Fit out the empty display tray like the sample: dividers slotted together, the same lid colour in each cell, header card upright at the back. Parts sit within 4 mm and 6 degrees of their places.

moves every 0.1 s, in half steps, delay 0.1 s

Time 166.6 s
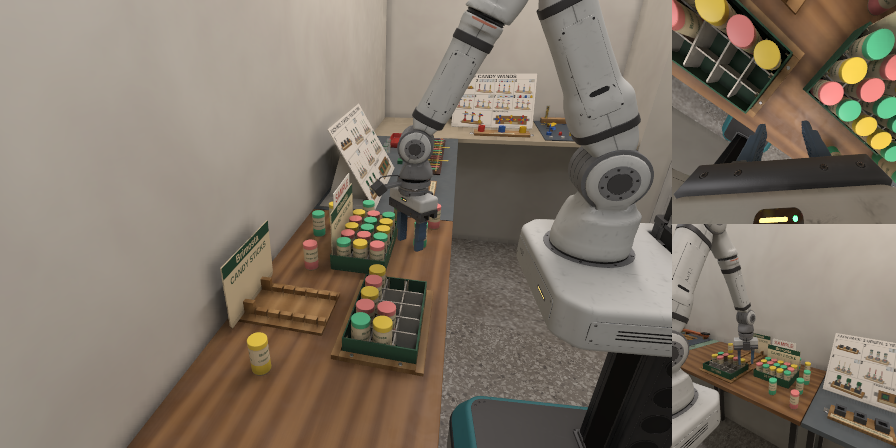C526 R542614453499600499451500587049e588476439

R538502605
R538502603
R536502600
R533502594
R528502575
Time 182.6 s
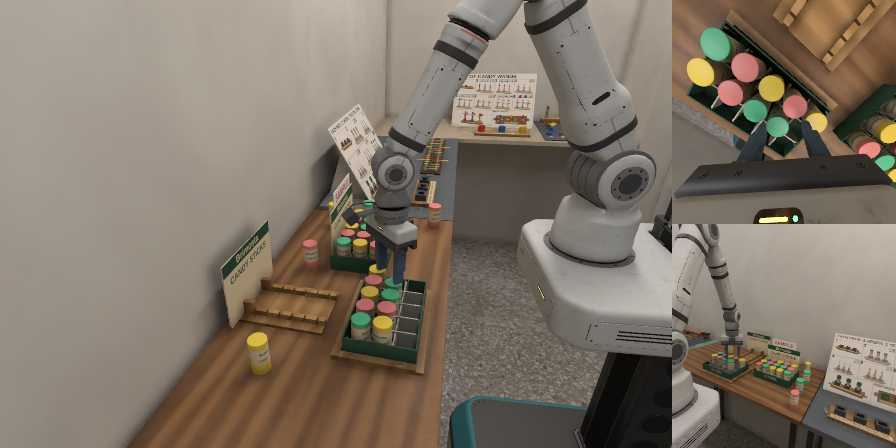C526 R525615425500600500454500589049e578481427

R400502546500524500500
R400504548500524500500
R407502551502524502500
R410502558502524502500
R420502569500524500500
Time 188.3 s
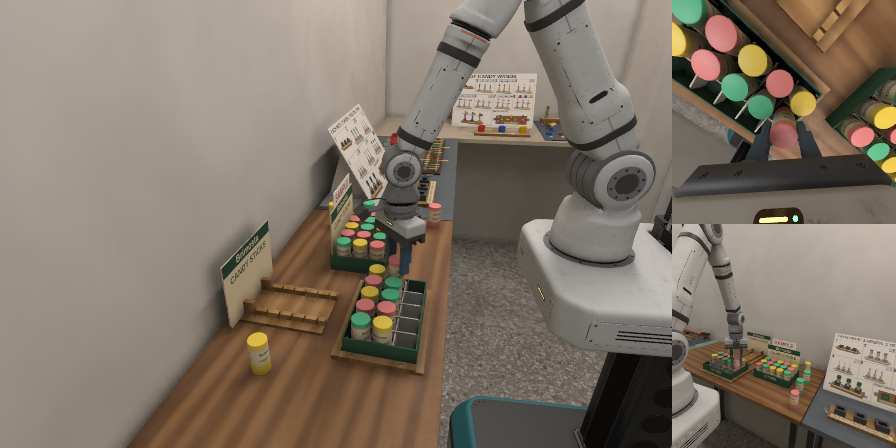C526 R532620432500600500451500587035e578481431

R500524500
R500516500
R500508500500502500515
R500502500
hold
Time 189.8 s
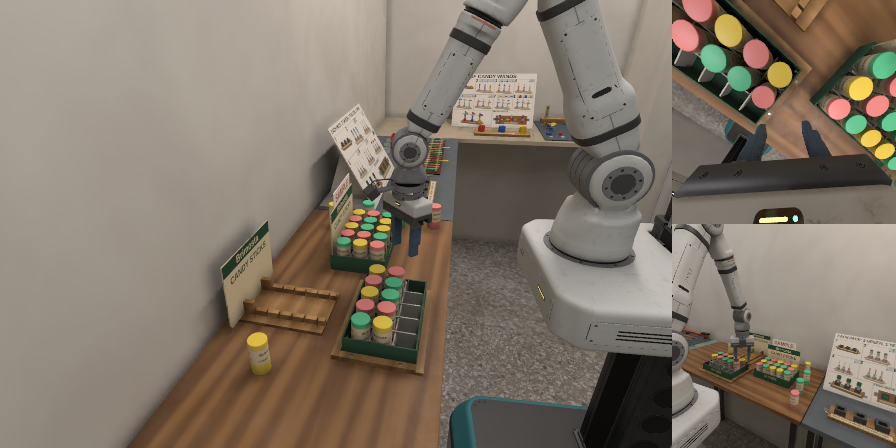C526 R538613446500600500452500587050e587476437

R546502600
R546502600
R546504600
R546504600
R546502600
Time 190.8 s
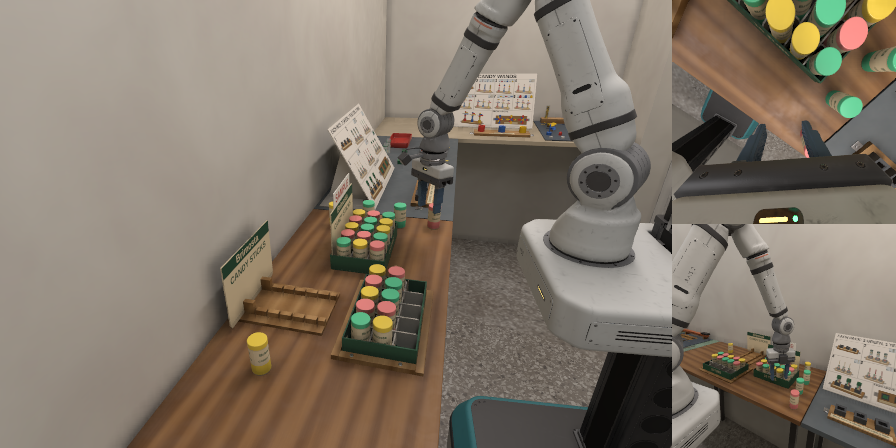C526 R563614500499600500452500588050e598478464

R533502572
R522502551
R510502527
R503500510
R500500502500500500500
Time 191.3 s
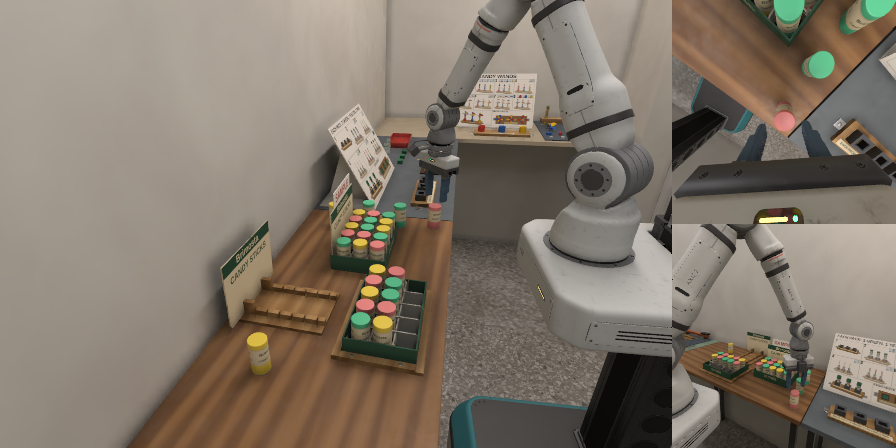C526 R571615517500600500452500587050e601481472

R500500500
hold
R500504500
R500530500
R502556500
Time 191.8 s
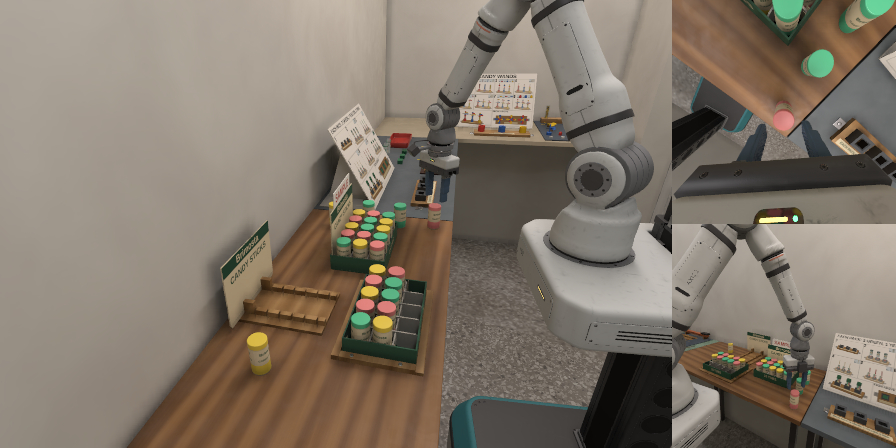C526 R571616517500600500452500587050e600482474

R502554500
R502536500
R502520500
R500514500
hold
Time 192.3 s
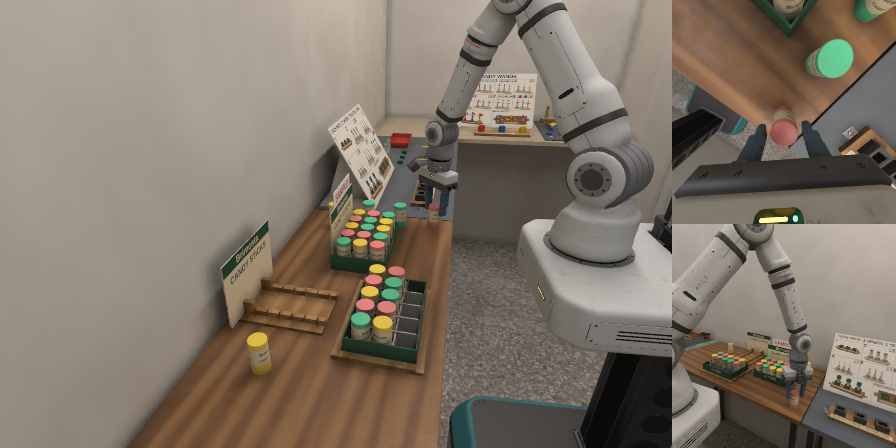C526 R572626517500600500452500587050e596487480

hold
R500498500500500500480
hold
hold
R500500500
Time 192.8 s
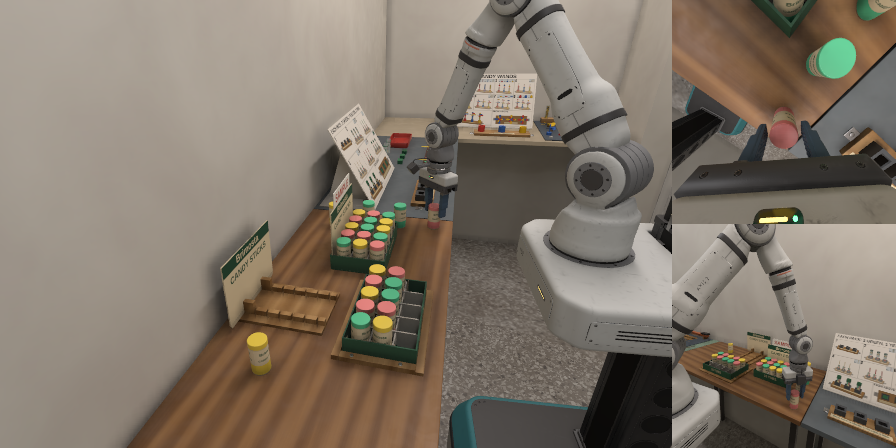C526 R571627517500600500452500587043e596487480

hold
hold
R500496500
R500480498500500500494
R497462490
R492442473
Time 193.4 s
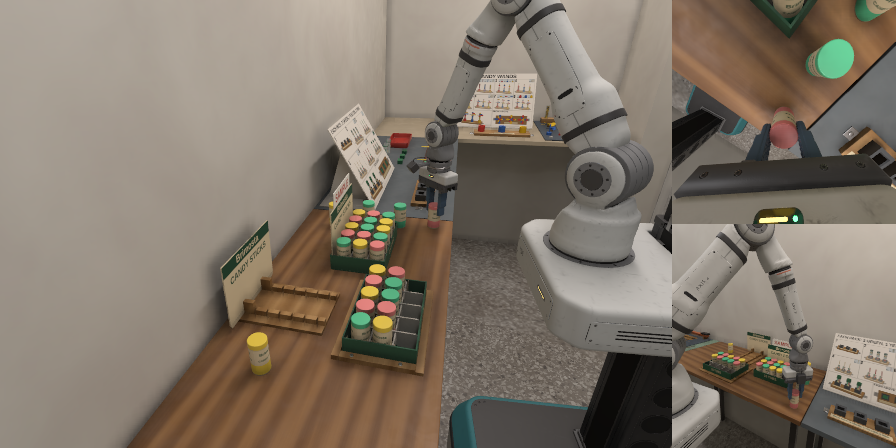C526 R571626517500600500452500587034e597486479

R487428455
R483424440
R477432429
R473458415
R469484404
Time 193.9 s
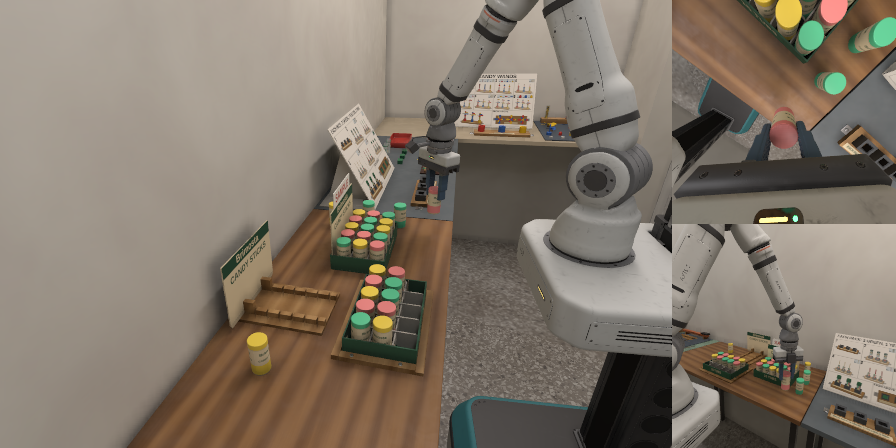C526 R567607502500600500452500587034e604474457

R468496398
R468498398
R468498398
R468498398
R466498398
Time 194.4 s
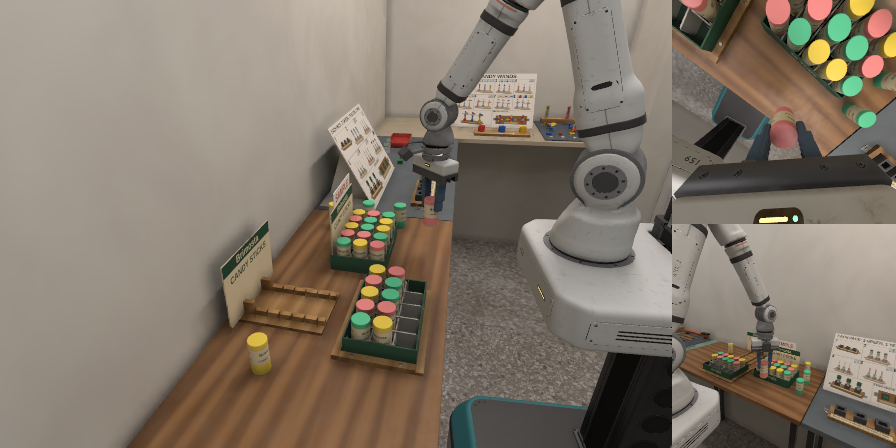C526 R559605477500600501452500588034e604471447

R466498398
R468498398
R468498398
R468498396
R466500396
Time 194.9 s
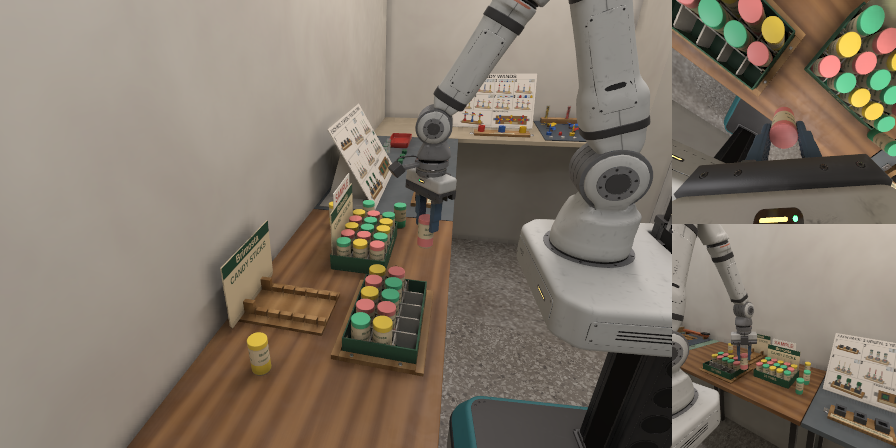C526 R550605449500600501452500588034e602470436

R466500398
R466500398
R468500396
R468500396
R466500398
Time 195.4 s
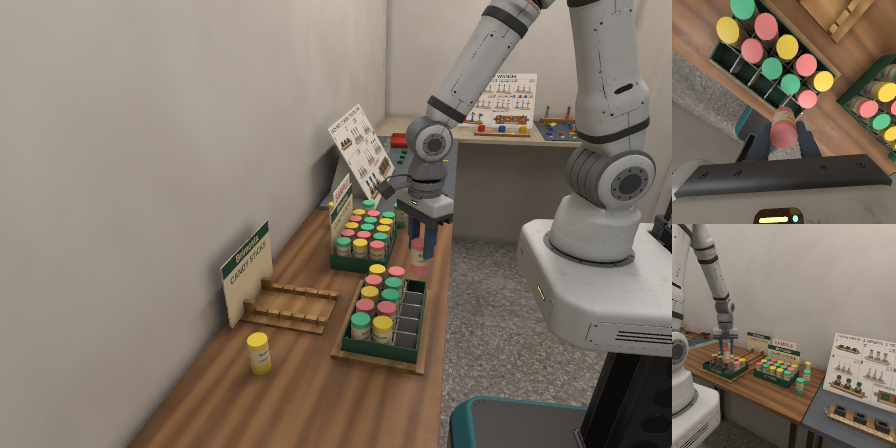C526 R541604422500600500452500587034e597472427

R466502398
R467504402
R470506410
R477508429
R484508448
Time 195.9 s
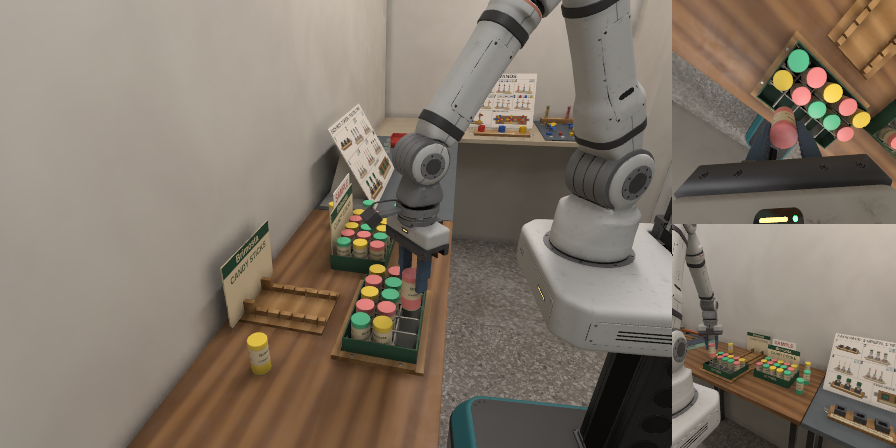C526 R533605395500600500452500587034e590476415

R492506473
hold
R500500500
hold
R498504500
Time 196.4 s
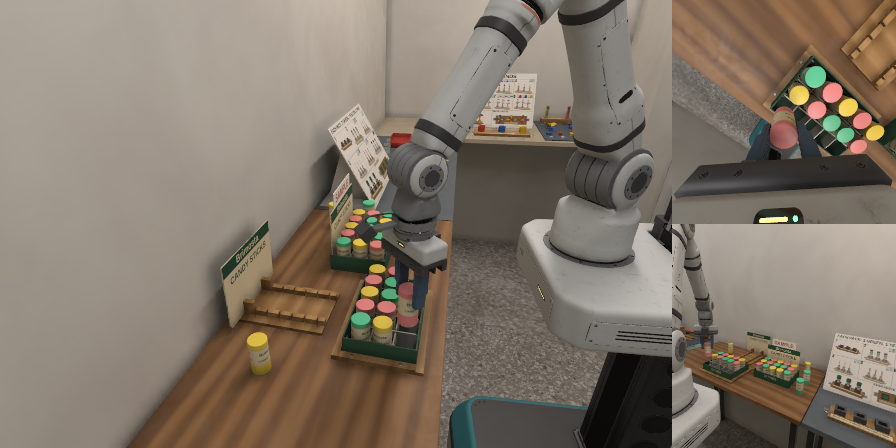C526 R531606388500600500452500588034e587478412

R498522500500498500500
R498544500
R500556500
R500556500
R500550500
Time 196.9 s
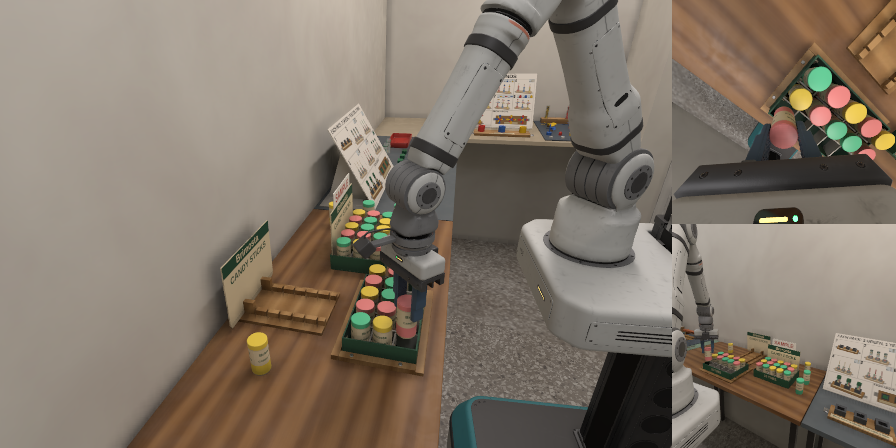C526 R530616388500600500451500587034e579482409

R500542500
R500534500
R500524502
R500514500
R500508500502500500515
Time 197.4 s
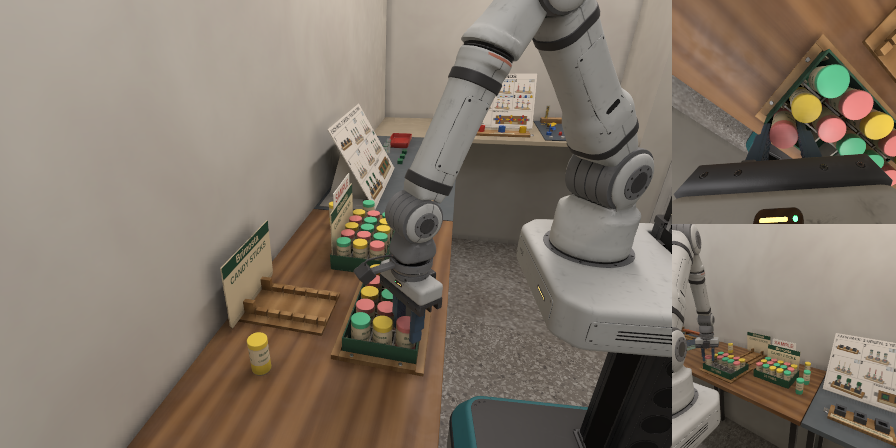C526 R530625389500600500451500587034e574487406

R500504500
hold
hold
hold
hold
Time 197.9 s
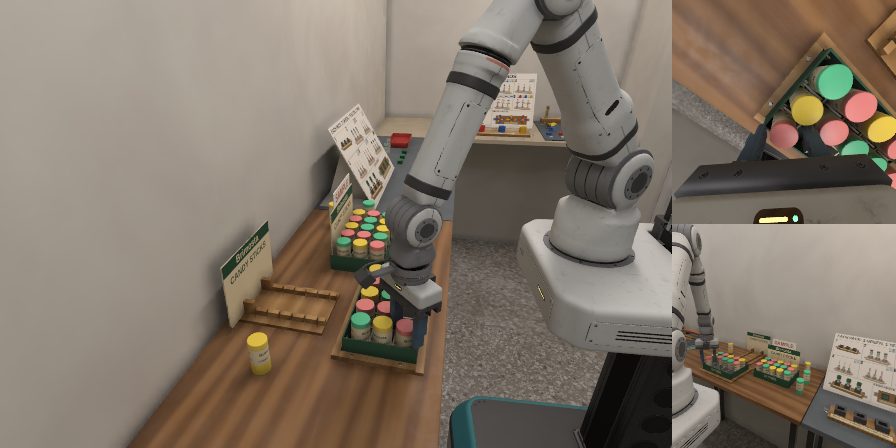C526 R530626388500600500451500587049e573487406

R500496500
R500478500
R501458504
R504444524
R508440549
R510460579
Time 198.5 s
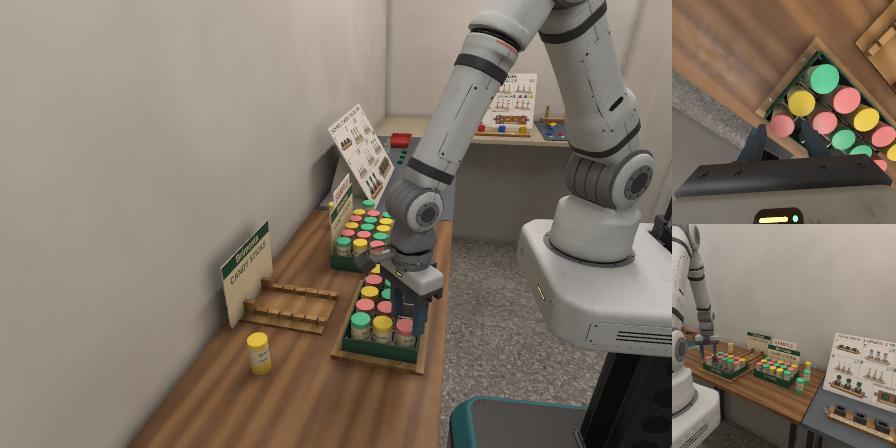C526 R530618390500600500451500587049e579483409

R513486601
R513502611500500500500
R513502611
R513502611
R513502611
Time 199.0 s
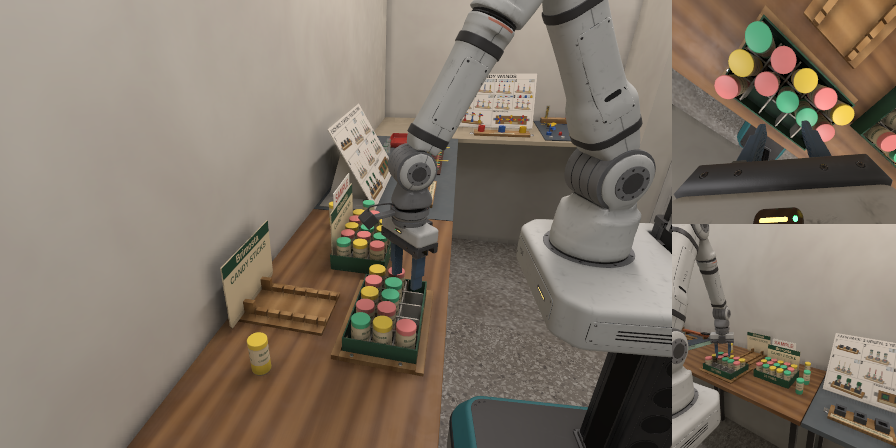C526 R534613420500600499451500587049e585477426

R513502613
R513502613
R515502613
R515502613
R513502613
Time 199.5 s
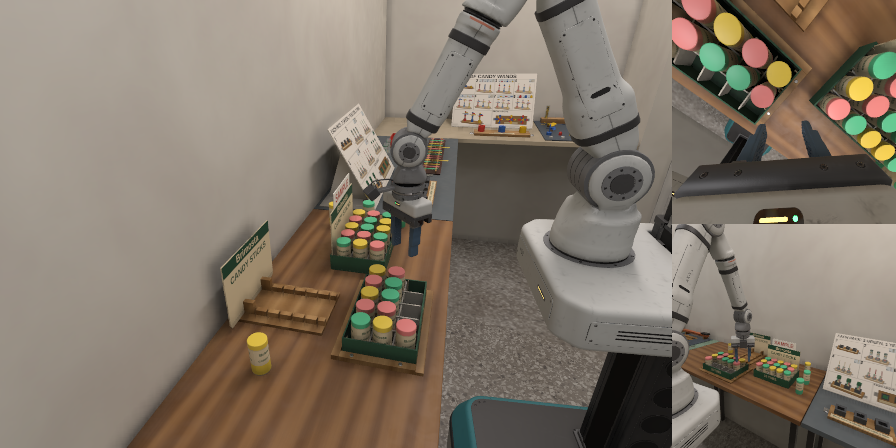C526 R538614447500600499451500587049e586477438

R513502611
R513502611
R513502613
R511504614
R511504614
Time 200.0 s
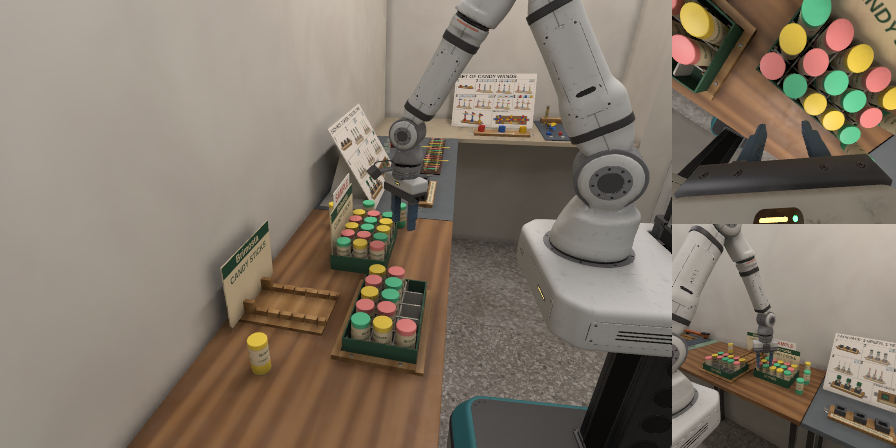C526 R542614480500600499451500587049e587479456

R513502613
R513502613
R513502609
R512502601
R510502579
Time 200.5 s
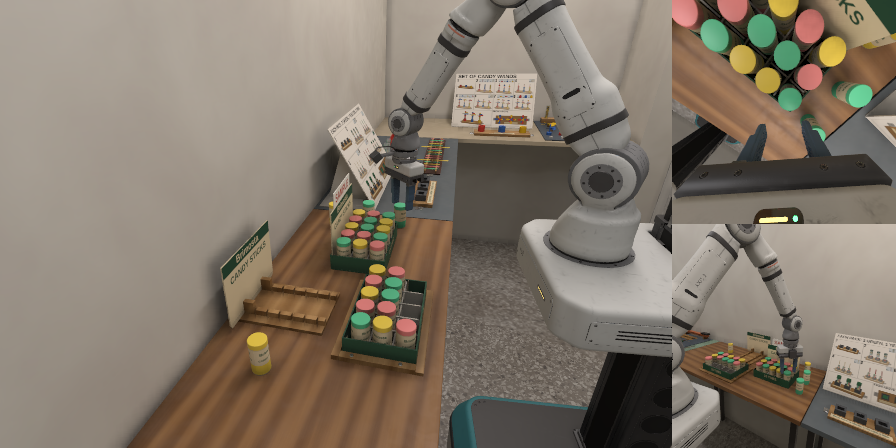C526 R545614507500600500451500587049e588484468

R507502558
R503500530
R502500510
R500500500
hold
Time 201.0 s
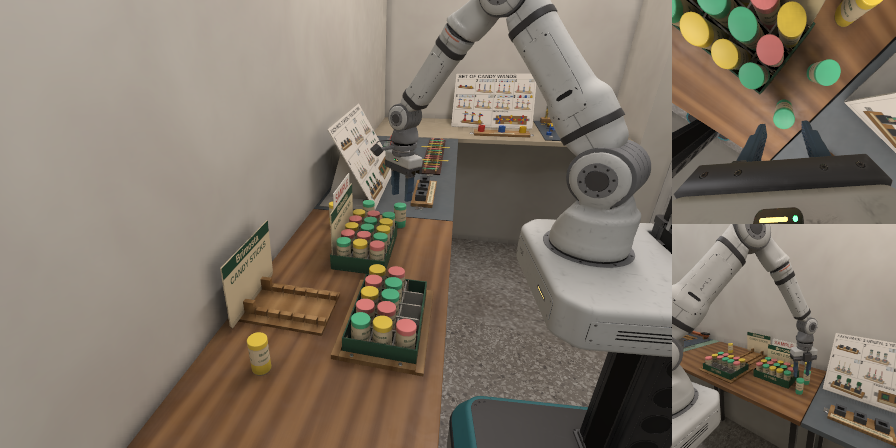C526 R547615520500600500451500587049e589487474

R500506500
R498530498
R498554498
R498554500
R500536500
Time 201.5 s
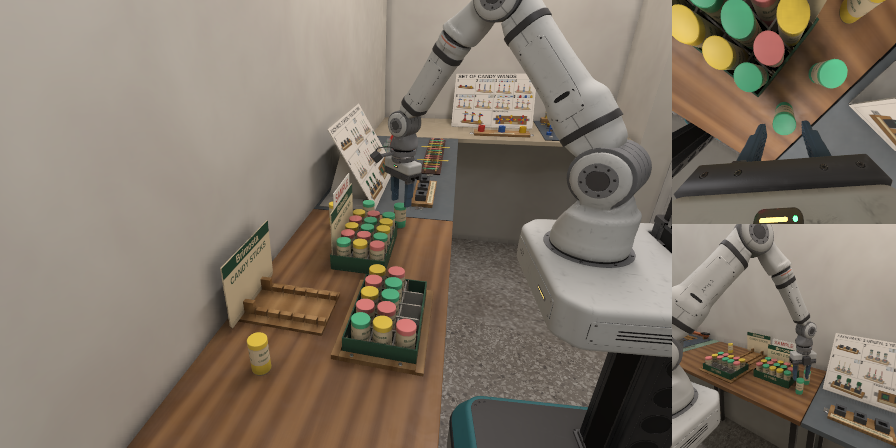C526 R547621520500600500451500587049e586490477

R500520500
R500512500
R500508500
hold
hold
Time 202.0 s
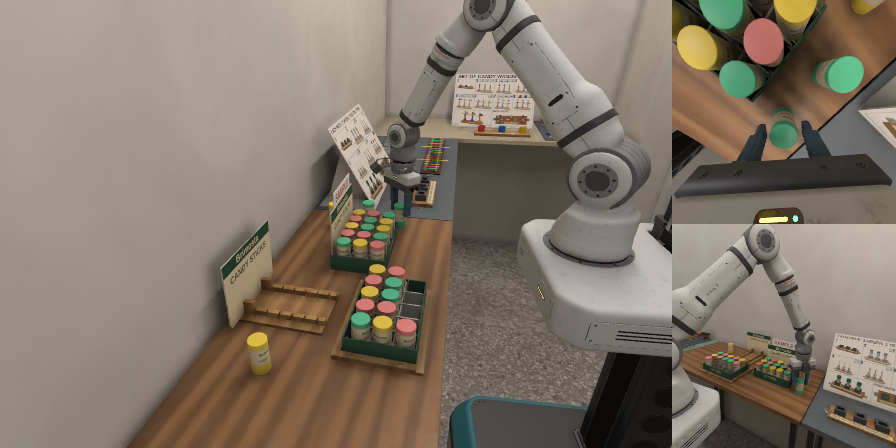C526 R547627520500600500451500587049e583493480

R500498500500500500480
hold
hold
hold
hold
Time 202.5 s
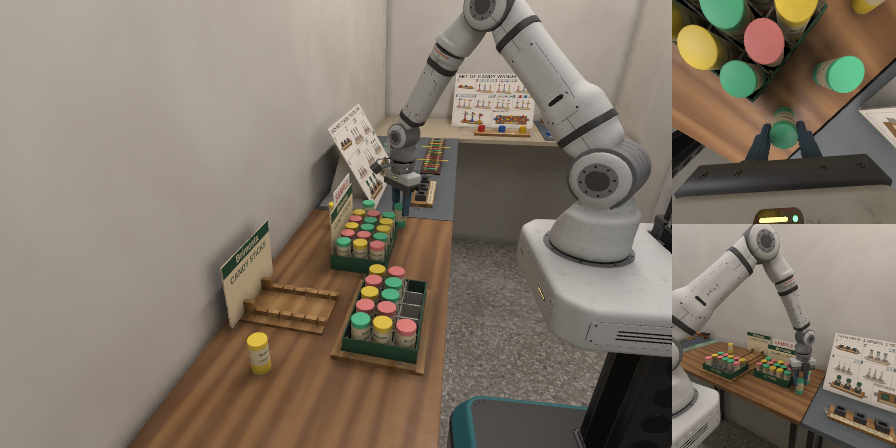C526 R547627520500600500451500587035e583493480

hold
R500496500500500500494
R500480498
R499458496
R500432484
R498414472
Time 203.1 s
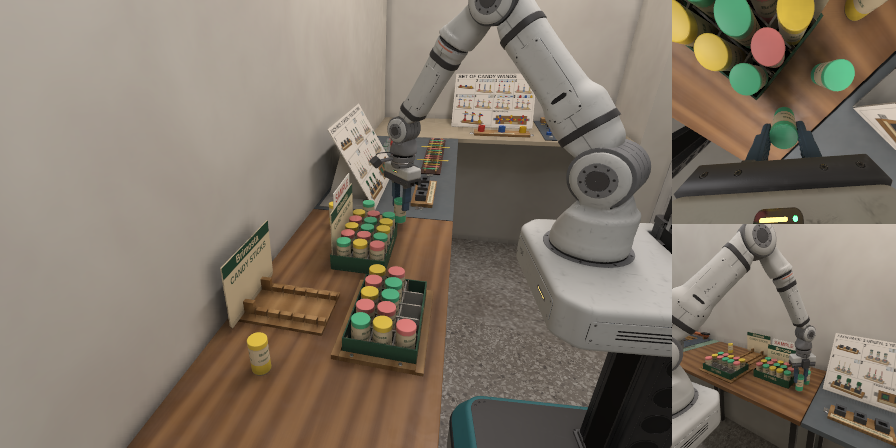C526 R546619519500600500451500587034e587488475

R495412456
R493424440
R492454418
R490484398
R488498393
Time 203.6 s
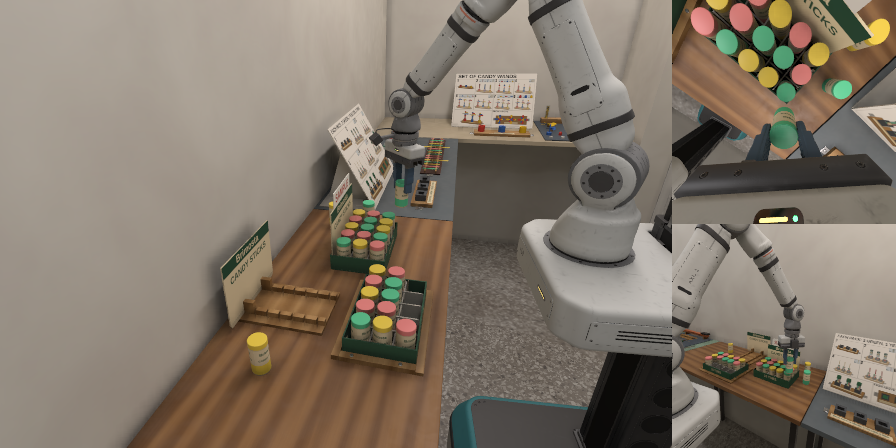C526 R544603500500600501451499587034e594477458

R488502393
R489502390
R489502390
R487502391
R487502391
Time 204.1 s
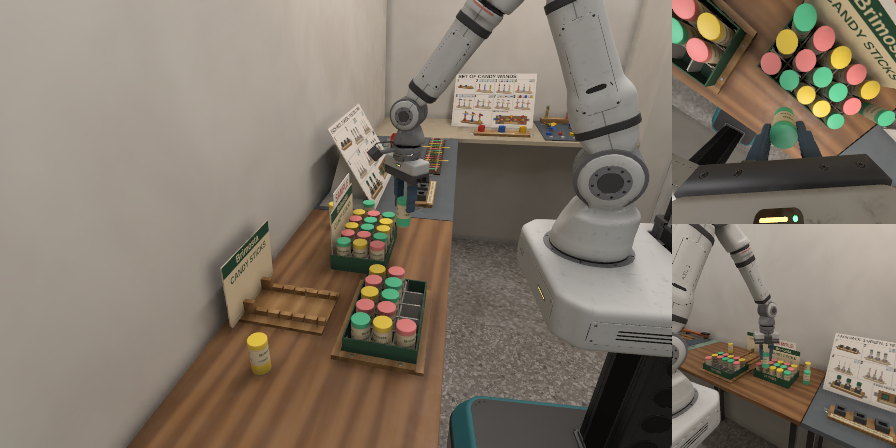C526 R541603470500600501451499587034e595474445

R487502391
R487500391
R487500391
R489502390
R487502391
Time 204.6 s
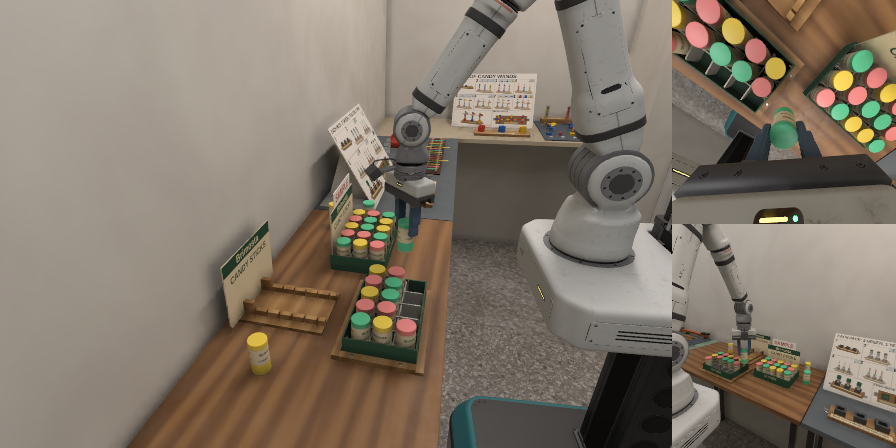C526 R538604443500600501451499587034e595473436

R487502391
R487502391
R487502391
R486504395
R487504403
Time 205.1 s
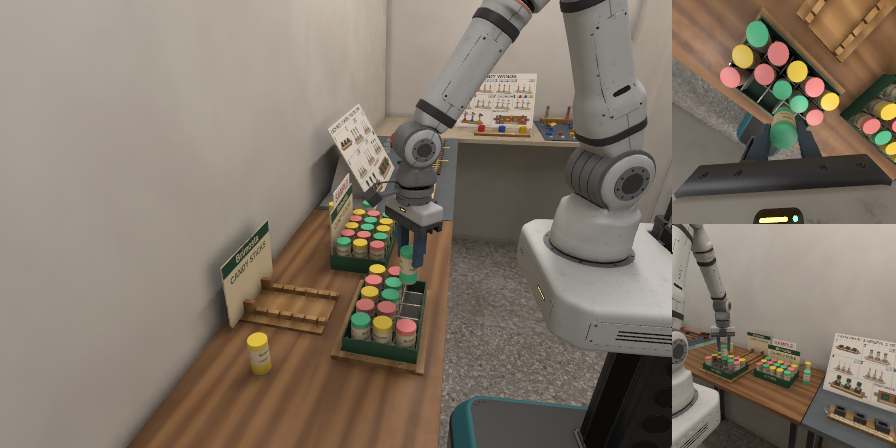C526 R535604414500600501451499587034e593473424

R490508423
R493510444
R496508472
hold
hold
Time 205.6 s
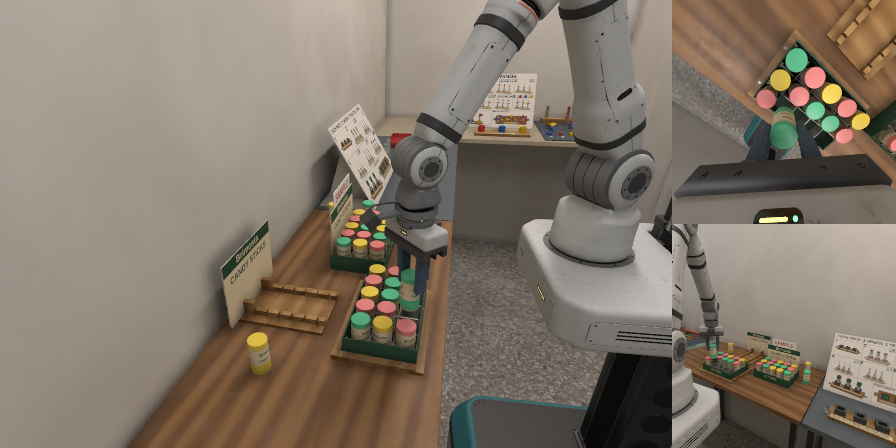C526 R533606399500600500451500587034e589476417

R500498500
hold
hold
R500524500
R500546500
R500556498
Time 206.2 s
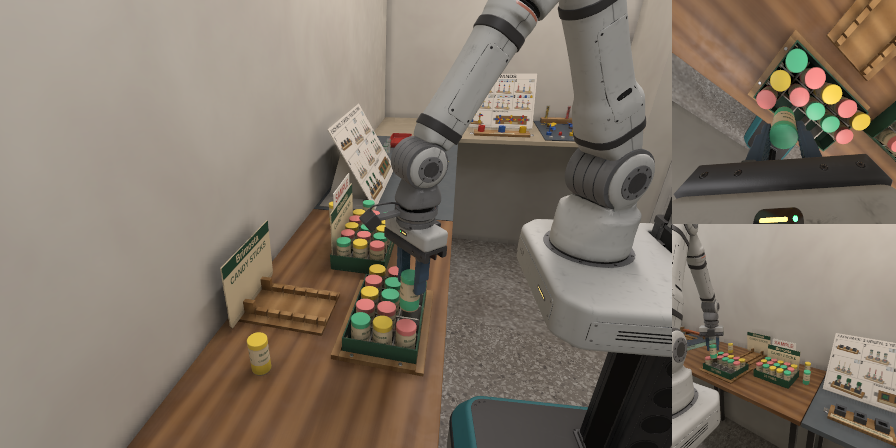C526 R533608399500600500451500587034e588477416

R500556500
R502552500
R500544500
R500534500
R502524502
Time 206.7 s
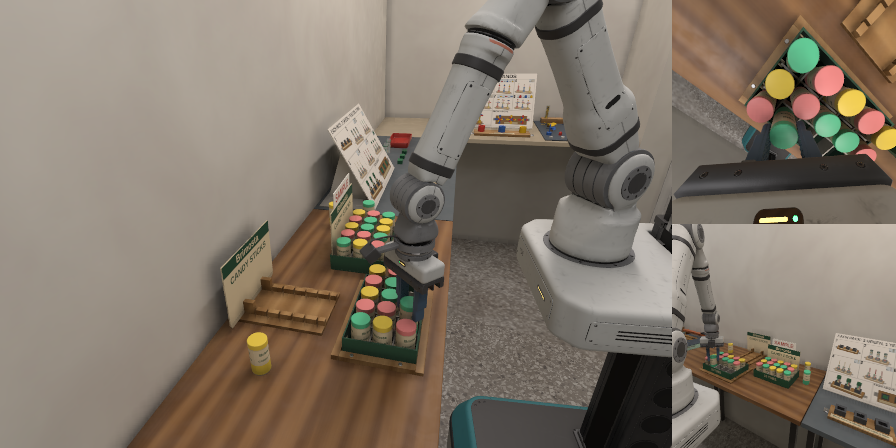C526 R533622398500600500451500587034e577483413

R502514502
R500508500500500500515
hold
hold
hold
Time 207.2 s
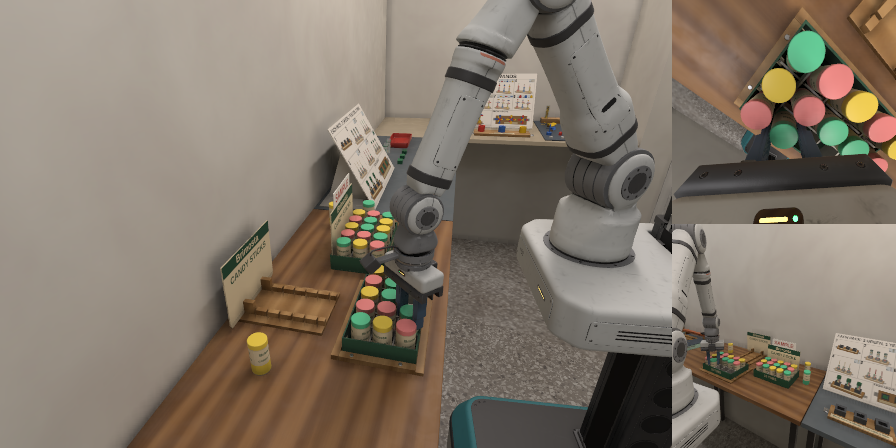C526 R533626399500600500451500587043e574485412

R500500500
hold
R500498500
R502482500
R500462500
R496438499
